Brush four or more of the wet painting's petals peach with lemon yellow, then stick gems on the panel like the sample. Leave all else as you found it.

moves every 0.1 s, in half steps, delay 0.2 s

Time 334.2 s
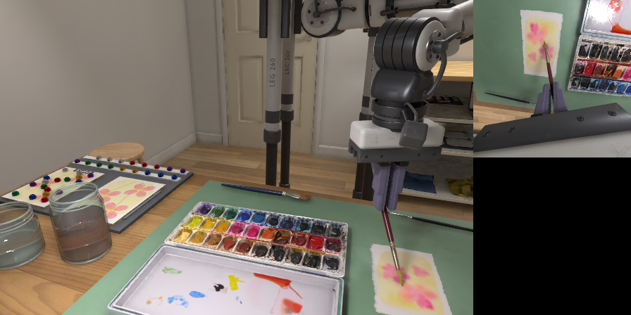C522 R555567362501600500400501500007e624491417

R513488528
R522496547
R519506539
R508514519
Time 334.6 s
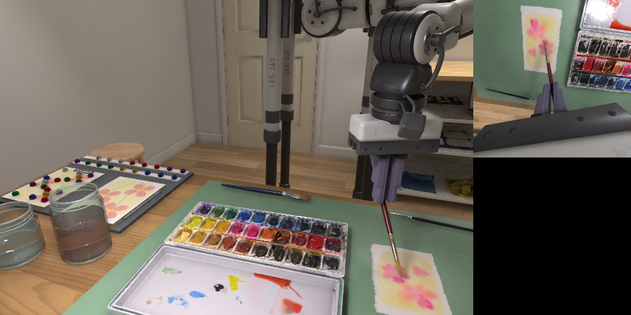C522 R556565365501600500400501500007e626489420

R499514508
R499506508
R501500510
R501498508
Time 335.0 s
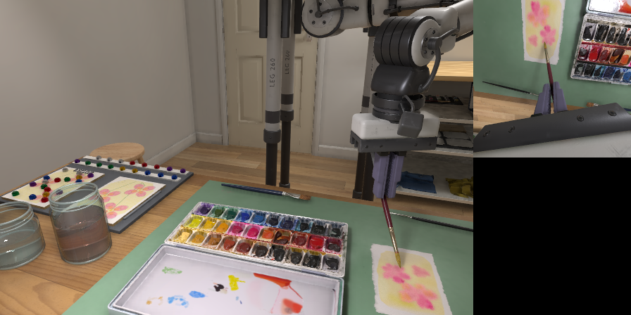C522 R558567370501600500400501500007e629489423

R499492508
R498486504
R495488491
R492496481
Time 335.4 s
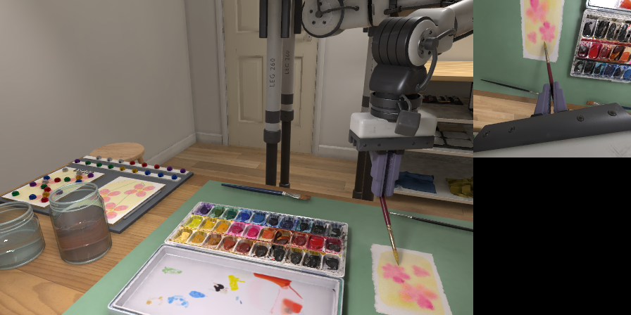C522 R558567372501600500400501500007e630489424

R494508485
R496514498
R499512506
R499504508
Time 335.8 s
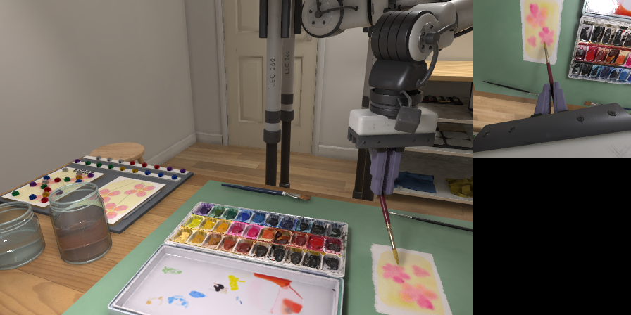C522 R557565370501600500400501500007e628489423

R501500508
R501498510
R501492508
R496486501
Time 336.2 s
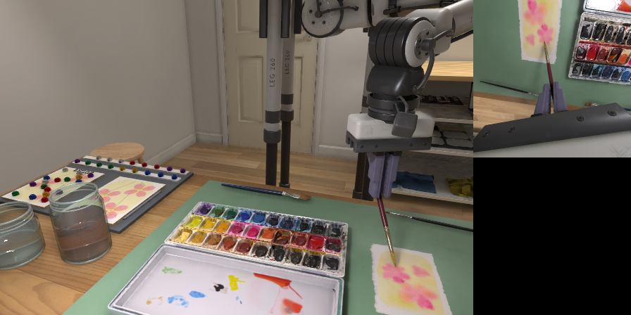C522 R557567371501600500400501500007e629489423

R480488479
R465496459
R472508466
R487516488
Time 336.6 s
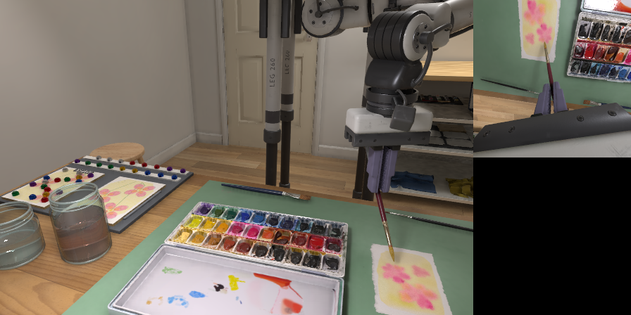C522 R556565371501600500400501500007e628488422

R499512504
R501504508
R501500508
R499498508
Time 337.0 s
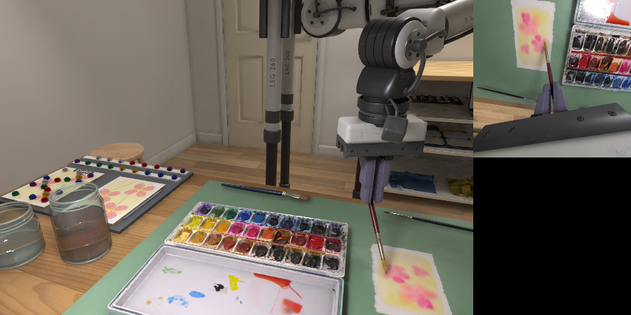C522 R552567367501600500400501500007e624490418

R499492506
R499486504
R497488494
R494496485
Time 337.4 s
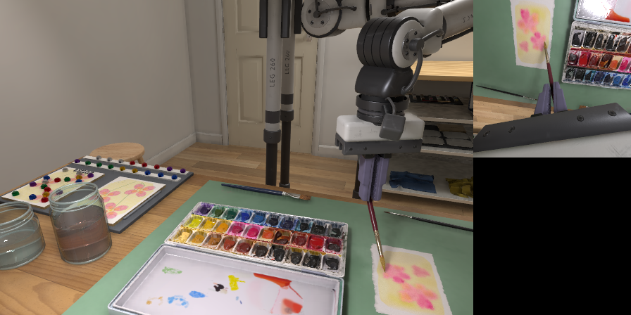C522 R552566368501600500400501500007e625489419

R494508487
R496516498
R501512504
R501504508
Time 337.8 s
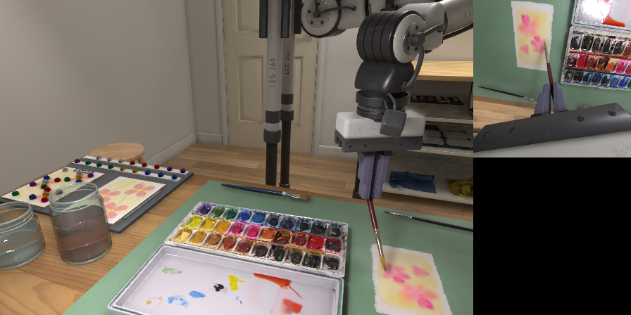C522 R551565367501600500400501500007e624489417

R501500508
R499498508
R499492506
R495482505
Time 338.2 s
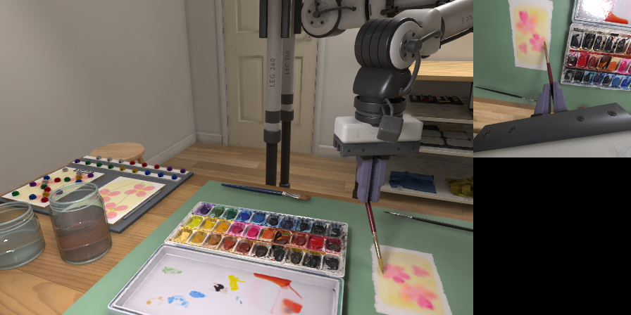C522 R551567368501600500400501500007e624490418

R477472505
R455466506e477492477
R440464508
R441466506
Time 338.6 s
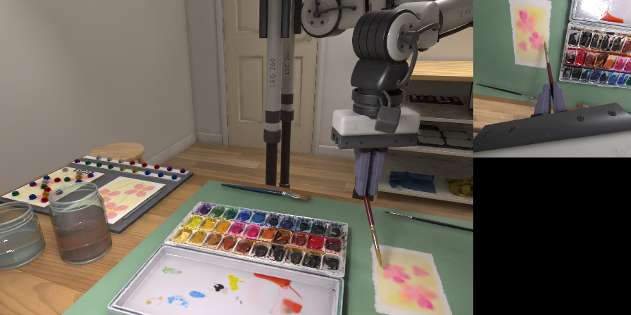C522 R550565369501600500400501500007e624488417

R463478505
R486492502
hold
hold
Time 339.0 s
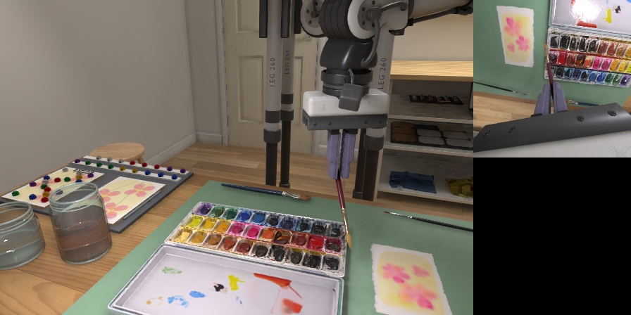C522 R539557370501600500400501500007e618486412

R487502506
R472502515500502500500
R446500527504506499500
R426498539506512499500
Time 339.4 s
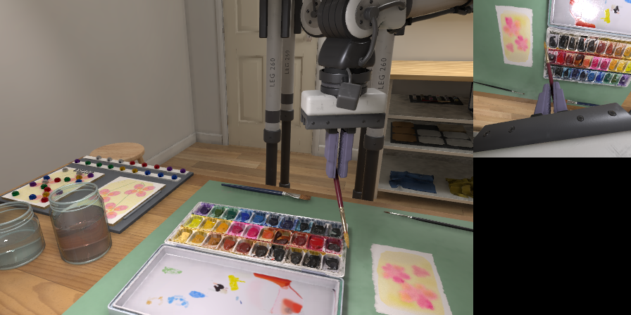C522 R538557370500600500400500500007e617486412

R412496545508516499500
R407496549508518499500
R405494548510518499500
R405494548510520499500
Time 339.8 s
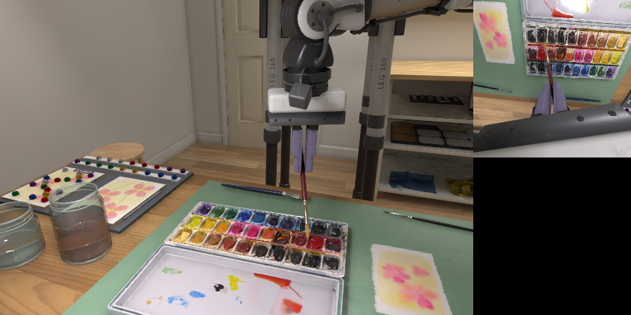C522 R524557378501600503400501507007e608486404

R405494548510520499500
R407494549510520499500
R409494547510518499500
R414496543508518499500
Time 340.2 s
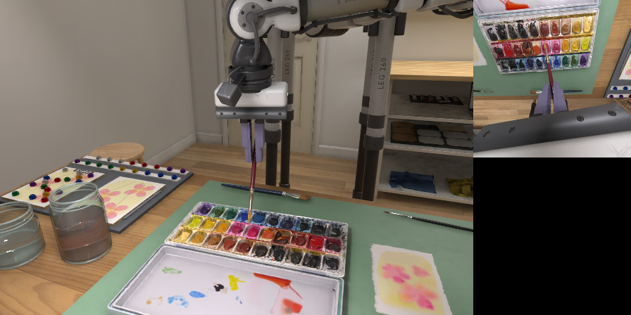C522 R504556388503599510402501521007e591486395

R433498534506514501500
R457498523504508501500
R481498510
hold
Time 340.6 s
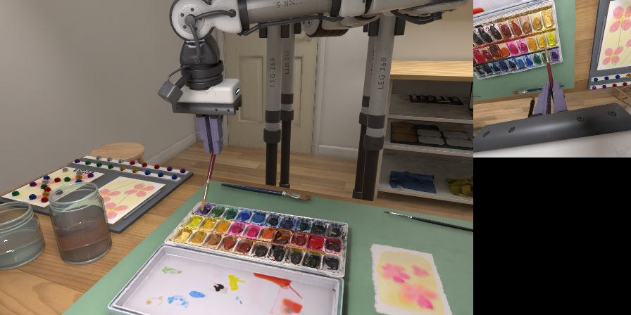C522 R487555396506599515405500533007e574488390

hold
hold
hold
R500512498502502500500
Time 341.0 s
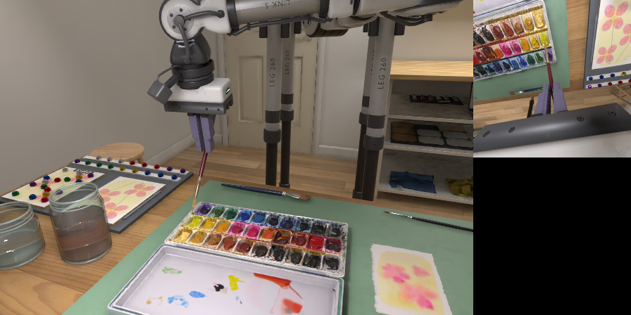C522 R484555398505599516406500533007e571488389

R499524496
R498532498
R500528502
R503518510
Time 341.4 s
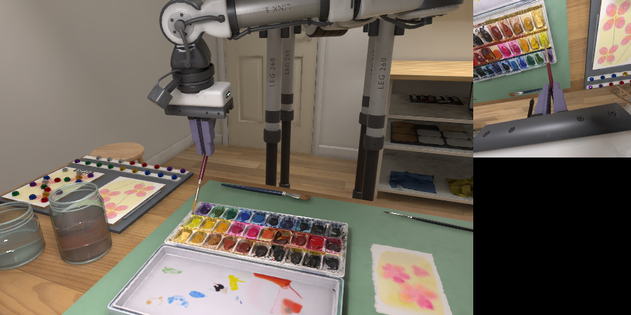C522 R484557397506598517406499534007e571490389

R504508513
R500500500
R496500487
R499500496
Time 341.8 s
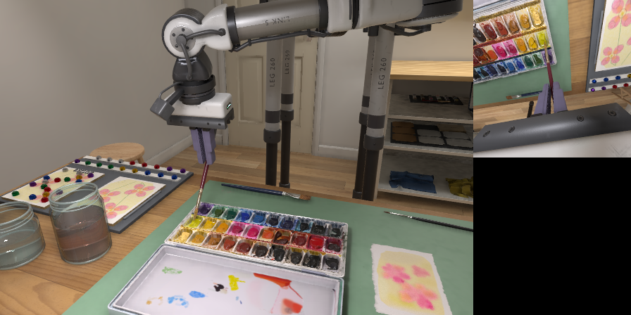C522 R485561399506598517406499534007e571492389

R504500513
R501498504
R496498487
R499500494
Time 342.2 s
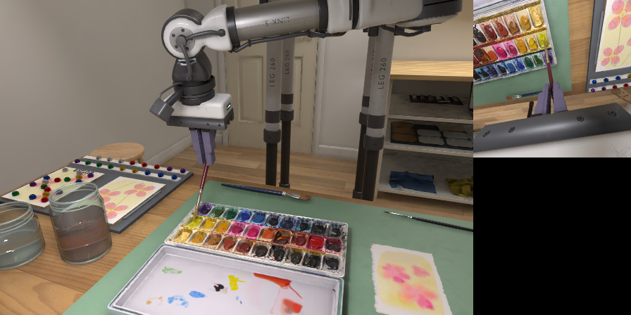C522 R485561399506598517406499534007e571492389

R504502513
R501500506
R495500489
R499500494
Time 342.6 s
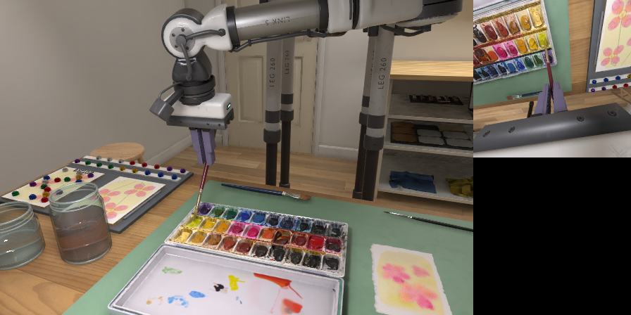C522 R485561398505598517406499534007e571492389

R505500511
R501498504
R495500489
R499502496
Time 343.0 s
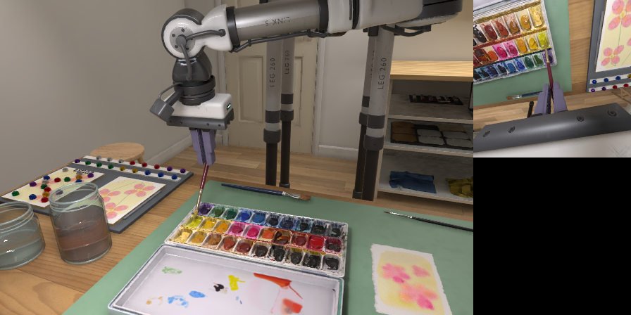C522 R485561398506598517406499534007e571492389

R504502513
R501498504
R496498487
R499500494
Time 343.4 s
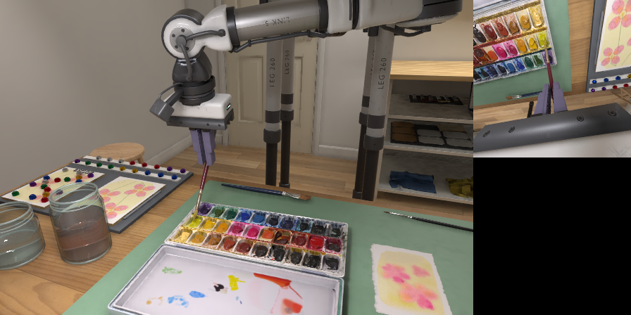C522 R485561399506598517406499534007e571492389

R504502513
R501500506
R495500489
R499500494
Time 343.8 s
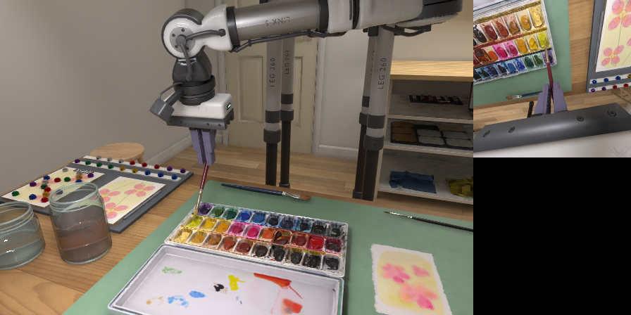C522 R485561398506598517406499534007e571492389

R504500513
R503498510
R498500498
R497500492
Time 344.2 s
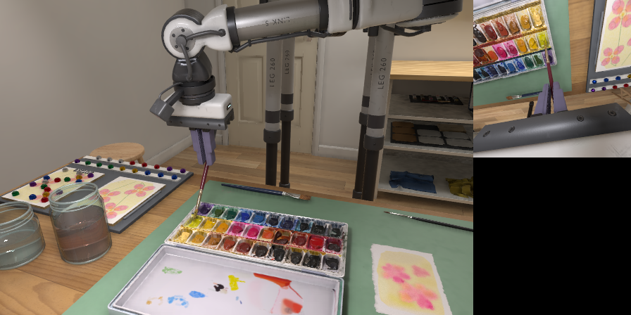C522 R485561398506598517406499534007e571492389

hold
hold
R500500500
hold
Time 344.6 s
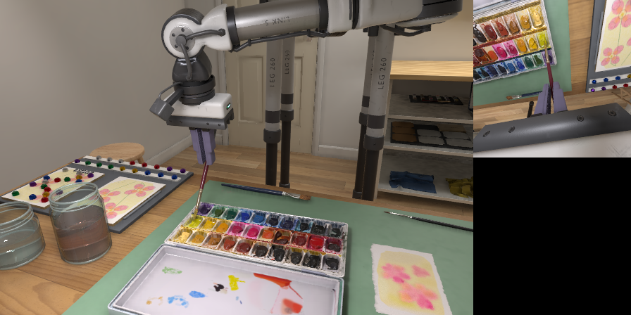C522 R485561398506598517406499534007e571492389

hold
hold
R500482500
R506466497500498500500
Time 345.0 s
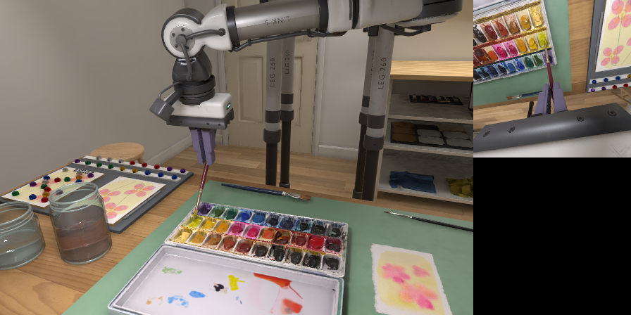C522 R485561398506598517406499534007e571492389

R532460484496494499500
R560468469494488499500
R585484454492484501500
R597500450492482501500
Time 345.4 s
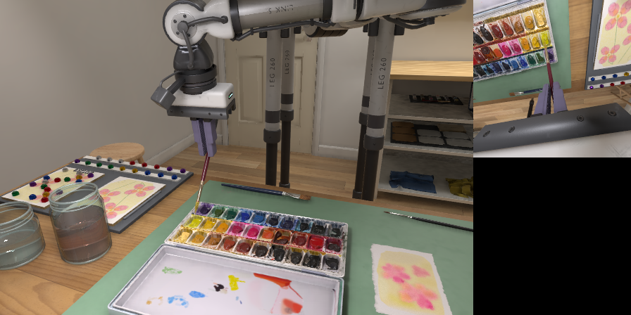C522 R487556397505599516406500533007e574489390

R604508447492482501500
R604510447492480501500
R602510447490480501500
R602510447490482501500
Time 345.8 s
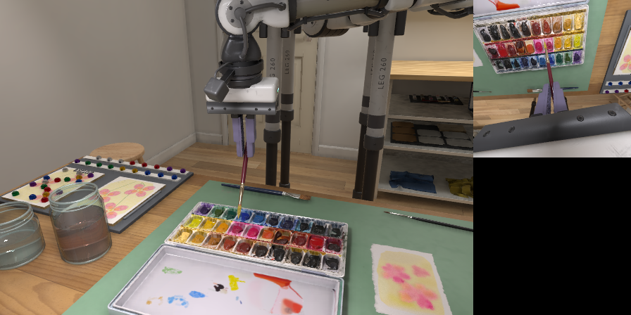C522 R503554388503599511403500523007e593486396

R601508449490482501500
R595508450492482501500
R574506461492486501500
R550504474494490501500
